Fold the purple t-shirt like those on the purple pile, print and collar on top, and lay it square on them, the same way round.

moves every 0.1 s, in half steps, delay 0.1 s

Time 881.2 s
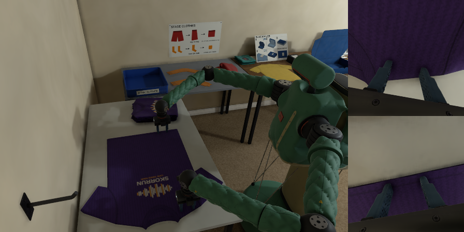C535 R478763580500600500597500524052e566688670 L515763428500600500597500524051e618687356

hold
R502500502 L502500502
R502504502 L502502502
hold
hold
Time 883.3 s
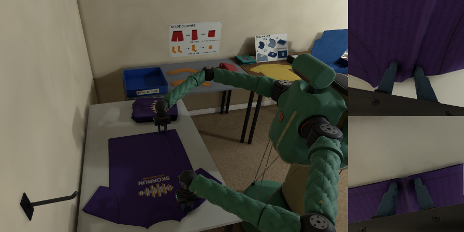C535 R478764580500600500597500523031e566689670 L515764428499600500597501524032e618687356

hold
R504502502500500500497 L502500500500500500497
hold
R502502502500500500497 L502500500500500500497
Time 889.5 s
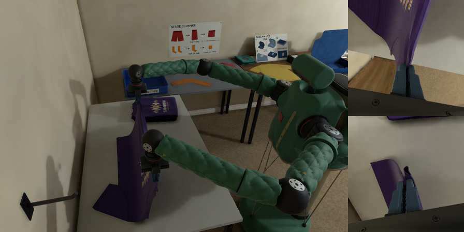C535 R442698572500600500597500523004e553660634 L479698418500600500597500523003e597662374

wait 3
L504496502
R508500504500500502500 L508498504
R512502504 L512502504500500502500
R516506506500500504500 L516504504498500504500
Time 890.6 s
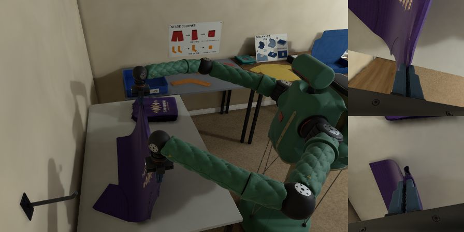C535 R445701573496600500597504523004e555661641 L482701419496600499597504523003e601664371

R530516509498500508500 L530516507498500508500
R532520511498500508500 L532518509498500508500
R534520511498500508500e511516530 L534520509498500508500e516512486
R536524511498500510500e511518532 L536522509498500510500
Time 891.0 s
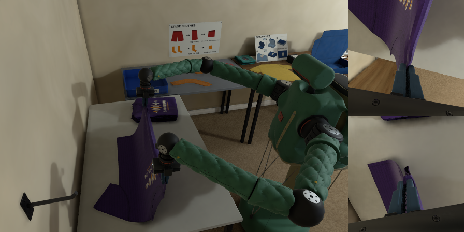C535 R452706575490599498597510523004e559664651 L489705421490599497597510523003e607666366

R538524511498500510500e513522534 L536524509498500510500
R538526511498500510500e515522534 L538526511498500510500
R538528511496500512500e517522537 L540528509498500512500
R540532511496500512500 L540528509498500512500
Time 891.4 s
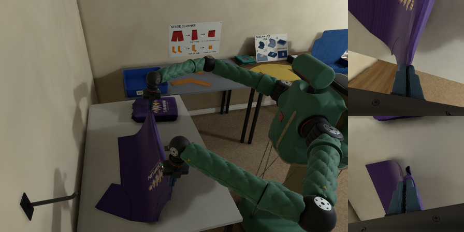C535 R459711577483598496596518523004e563666661 L496711423483598496596518523003e614669361

R542532511498500512500 L540530511498500512500
R542534513498500514500 L542532511496500514500
R540534513496500514500 L542534511496500514500
R542536513496500514500 L542536511496500514500
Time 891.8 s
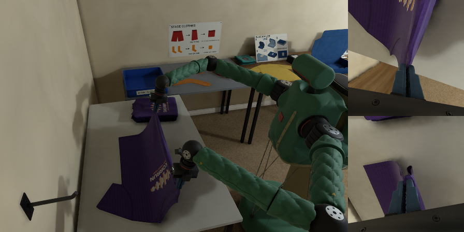C535 R467719579474596494594527522004e569669672 L504719424473596493594527522003e622673356

R542536511498500514500 L542536511498500514500
R542538511498500514500 L542536511498500514500
R542538511496500514500 L542536511496500514500e524516487
R544538513496500514500 L544536511496500514500e526514487
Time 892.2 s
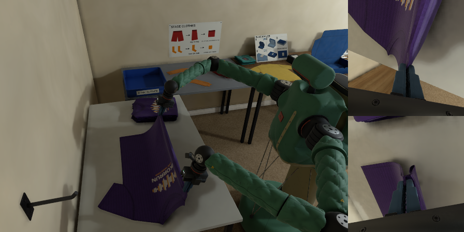C535 R476727580464593492590537522004e576674681 L513727426464593491590537522003e630677351

R544538513496500514500 L544534511496500514500e526514487
R544538513498500516500 L544536511496500514500
R542536511498500516500 L542536511496500514500
R542536511496500514500 L542536509498500514500
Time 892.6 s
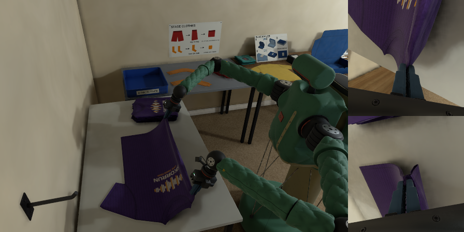C535 R484735583454588490586547521004e583679690 L521735429455588489586547520003e637680348

R540536511496500512500e525524527 L540536509498500514500
R540536511498498512500e523520523 L540534509498500514500
R540534511498500514500 L540532511496500514500
R538534511498500514500 L538534509496500512500
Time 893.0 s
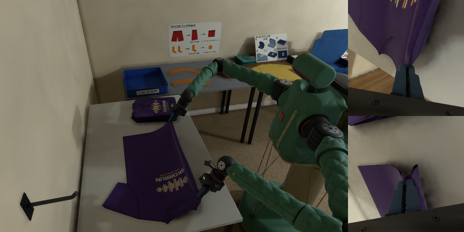C535 R492743585447584487581555520004e590683696 L529743430446583487581555520003e644683345

R536528511496500512500 L536528511498500512500
R538530511498500512500 L538530509498500512500
R536528511498500512500 L538528509498500512500
R536524509498500510500 L534524509496500510500
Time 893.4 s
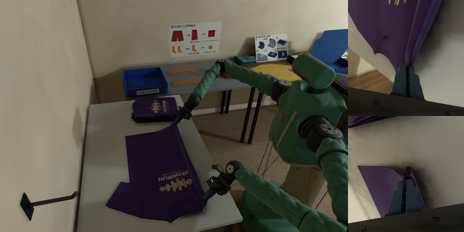C535 R500750586439578486576562519004e596689702 L537750432439578486576562518003e649688344

R534522509498500510500 L534522509498500510500
R532520507498500508500 L532518509498500508500
R532518509498500506500 L532516507498500506500
R528514509498500506500e514508508 L528512507498500506500
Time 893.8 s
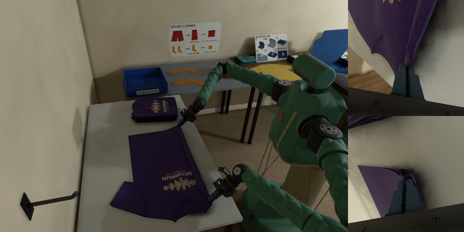C535 R506755588435574484572567518004e601693706 L543755434435574484572567517003e653690343

R528512507498500506500 L526512507498500506500
R524510507500500506500 L524510507
R522510505500500504500 L522508507500500504500
R518506505 L518506505500498504500
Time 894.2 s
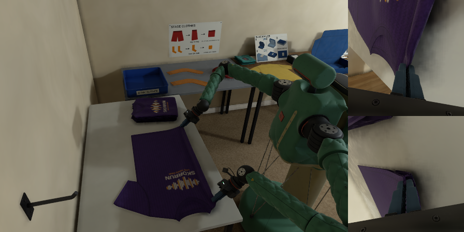C535 R512758589432572484570570517004e605695708 L548758435432572484570569516003e655691342

R514504504498500502500 L514504502
L508500502498500502500
R504498500500500502500
hold
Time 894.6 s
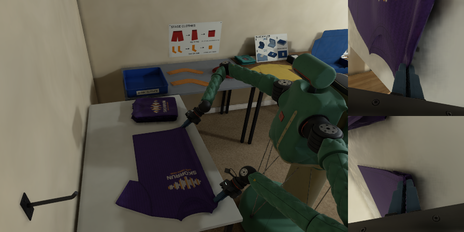C535 R514759590432571483569571517004e607696709 L551759436431571483569571516003e656692342

hold
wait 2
R500498502500500500523 L502496500500500500523
hold
hold
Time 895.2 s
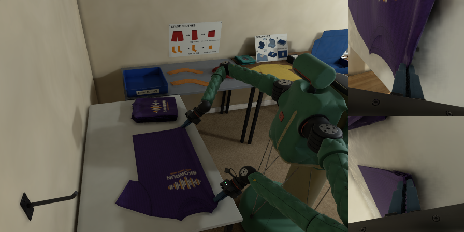C535 R513759590431571483569571517006e607696709 L550759436431571483569571516003e656692342

L502498502
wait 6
L502498500
hold
hold
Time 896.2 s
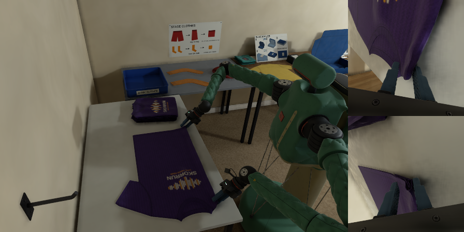C535 R513759590431571483569571517027e607696709 L551759436431571483569571516026e656692342

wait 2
R508496502 L506496500
R512494504 L512494502
R520490505 L520490505
R524486507 L524486507
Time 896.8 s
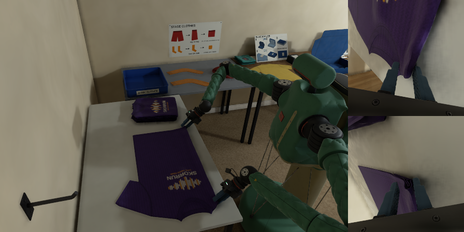C535 R515759590431571483569571517027e608696710 L552759436431571483569571516026e656692342

R528482507500500496500 L528482507502500496500
R530476507502500490500 L530476509502500490500
R530468507504500486500 L526472507502500486500
R526466507504500484500 L514480504502500490500
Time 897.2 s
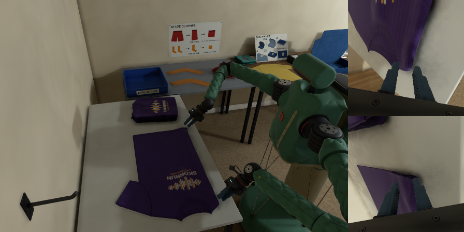C535 R521755591435574484572567518027e611694712 L558755437434574484572567517026e659691341

R518476505502500488500 L506490502
L502496500
hold
hold
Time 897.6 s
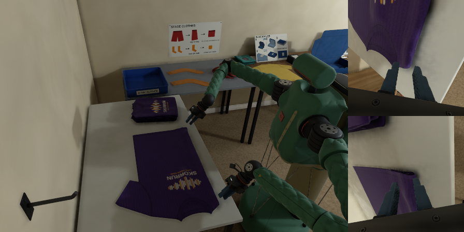C535 R523751592440578485576562519027e612691712 L558753438437576485574565518026e660691341

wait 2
R502496500
R502492500e492488496 L502492500e490490502
R500482500e492478496 L502482500e490480502
R500470502e492472496 L502470500e492470504
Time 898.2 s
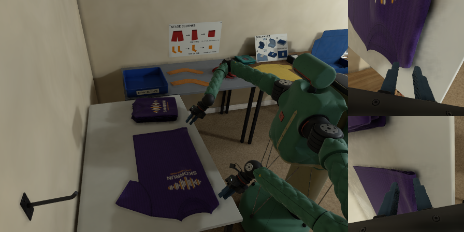C535 R523750592440578485576562519027e611690712 L558752438437576485574565518026e660690341

R502460502e494464496 L502460502e492462502
R504450502e494456496 L502450502e490454502
R504442500e494456496 L502442502e492456502
R502448500e494460496 L502448500e494460502
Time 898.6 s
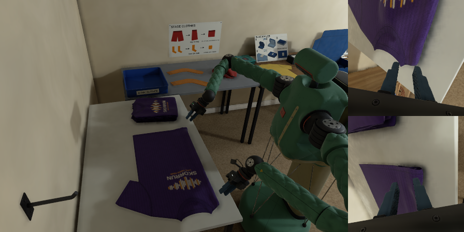C535 R523742592440578485576562519027e611682712 L559744438437576485574565518026e660682341

R500452500e494458496 L502450500e492458502
R500454502e492456496 L502454500e492454502
R502454502e494456496 L500452500e490456504
R504456500e494458496 L502456500e490458502
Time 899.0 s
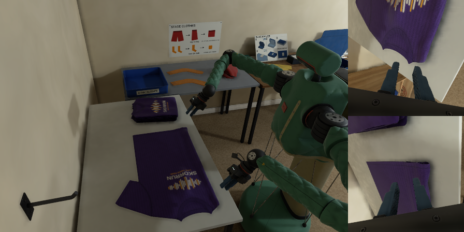C535 R523732592440578485576562519027e611673712 L558734438437576485574565518026e660673341

R502458500e492462496 L502458502e490460502
R502456500e492464496 L502458502e492462502
R502460502e494466496 L502460500e492462502
R502456502e494460496 L502456500e490458502
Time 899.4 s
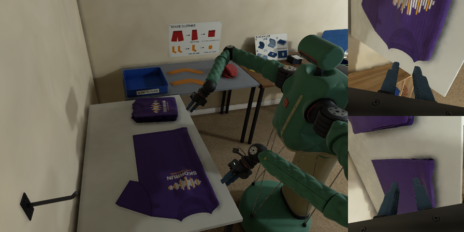C535 R523723592440578485576562519027e611665712 L558726438437576485574565518026e660665341

R502458502e492462496 L502458502e490460504
R502458500e492462496 L502456502e490462502
R502460500e492464496 L502458500e492464504
R502460500e492464496 L502460500e492462502
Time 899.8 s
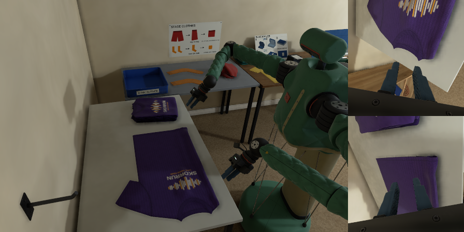C535 R523715592440578485576562519027e612656712 L558717438437576485574565518026e660656341

R502460500e492462496 L502460500e490460502
R502460502e492464496 L502460502e490462504
R502458502e494462496 L502458502e490462502
R502458502e492460496 L502458502e490458502
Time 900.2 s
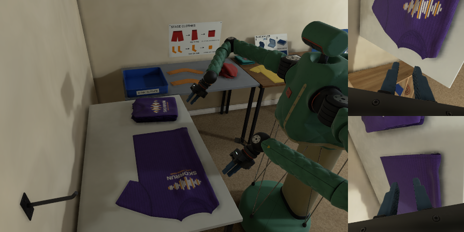C535 R523707592440578485576562519027e611648712 L558709438437576485574565518026e660648341

R502464500e490462494 L502466500e488458502
R502478500e492474496 L502476500e490470502
R502488500
hold
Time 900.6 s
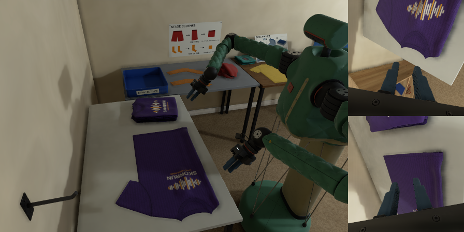C535 R523701592440578485576562519027e611641712 L558703437437576485574565518026e660640341

hold
hold
hold
hold
B503497500
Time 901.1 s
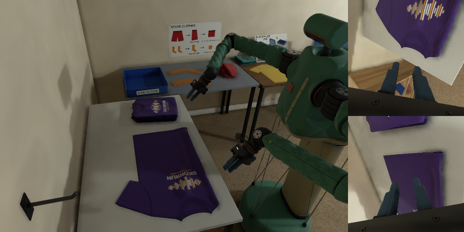C535 R523701592440578485576562519027e611640712 L558703438437576485574565518026e660640341

R502496502 B509490500
B516483500
B522476500
B528469500
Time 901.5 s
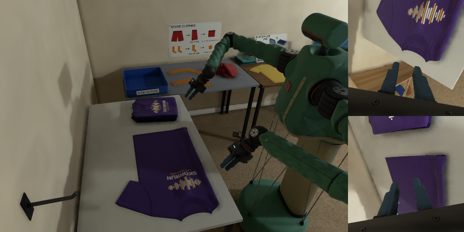C535 R520701595439578486576562519027e608640716 L556703440437576485574565518026e656640345

B533464500
L504494502 B537460500
B540457500
B540457500
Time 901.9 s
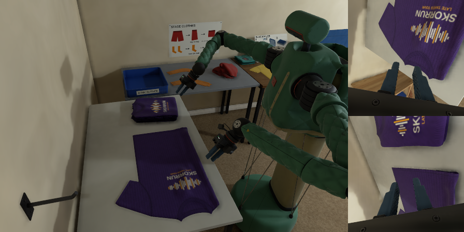C535 R503701612440578485576562519027e594640730 L539703457437576485574565518026e642640359

B539457500
B538458500
B535462500
B531467499
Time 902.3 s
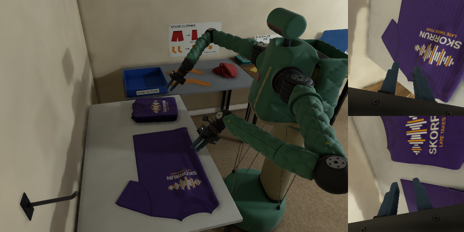C535 R486701628440578485576562519027e577640747 L522703474437576485574565518026e626640375

B526472499
B520478500
B514485500
B507493500
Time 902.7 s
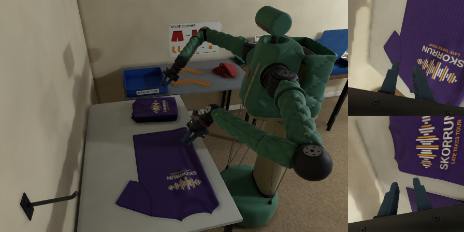C535 R476702639440578485576562519027e565640759 L511703485437576485574565518026e614640387

hold
hold
hold
hold
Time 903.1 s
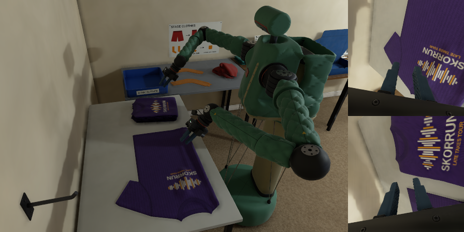C535 R475701640440578485576562519027e563640760 L511703485437576485574565518026e612640389

hold
hold
hold
hold
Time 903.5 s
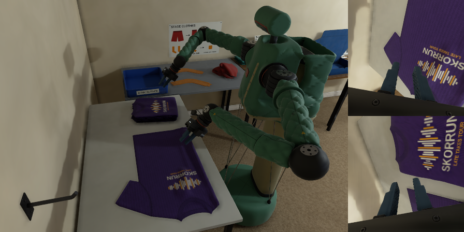C535 R475701640440578485576562519027e563640760 L510703486437576485574565518026e611640389

R502498494500500500525 L502498494500500500525
R498500488500500498500 L498500488500500498500
R493504476500500496500 L493504478502500496500
R487506468502500494500 L489506468502500494500
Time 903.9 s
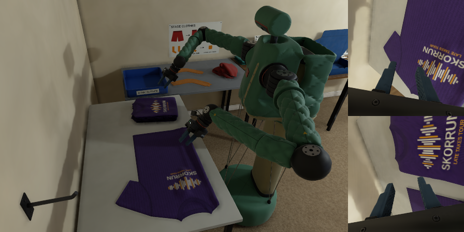C535 R475702638440579485577561519052e562640759 L510704484438577485575564518047e613640389

R485512454502500492500 L485510456502500490500
R484514447502500490500 L484512449502500488500
R482518439502500488500e424502442 L482518441502500488500
R478522435504500486500e418502433 L480522437502500488500
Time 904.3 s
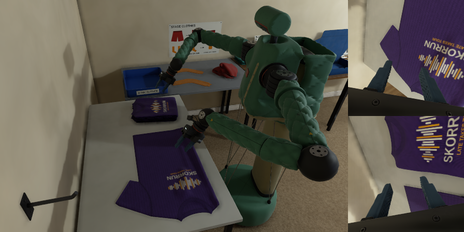C535 R471705628446583487580556520052e551641752 L506707474443581486579558519051e618640388

R478528431504500486500e418502429 L478526431504500486500
R476534429502500484500 L478530431504500484500
R476538427502500484500 L478536429505500482500
R476542427504500484500 L478540429503500482500
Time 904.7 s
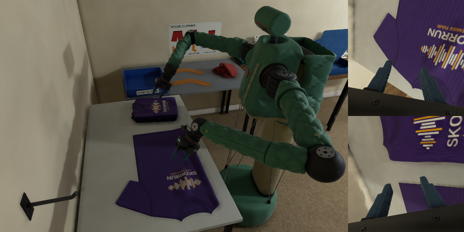C535 R465712613455589489586546521052e535641738 L501713460453587489585549520051e623640387

R478548431505500482500 L478544433503500482500
R478550431505500482500 L480548433505500482500
R480554435503500482500e441522412 L482550435505500480500
R482556437503500482500e447524414 L482550439505500480500
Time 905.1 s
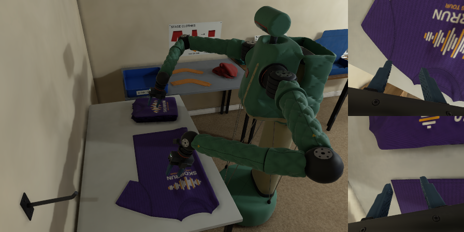C535 R460722598467594492591534522052e522646722 L496724445465593492591536522051e622641387

R484554445504500484500e454532419 L484550447503500482500
R486556448504500484500e458538419 L486554448503498482500
R487556454505500482500 L489556454505500482500
R489558458503500482500 L489556460505500482500e442504510
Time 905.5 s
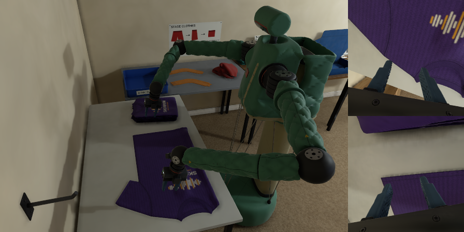C535 R456735586479598495595521523052e512651706 L492736433478597495595522523051e616641388

R489560464502500484500 L491556464503500482500
R493562468502500484500 L493554470503500482500
R495556474502500486500 L497554476502500484500
R497550478502500488500 L497548478502500488500
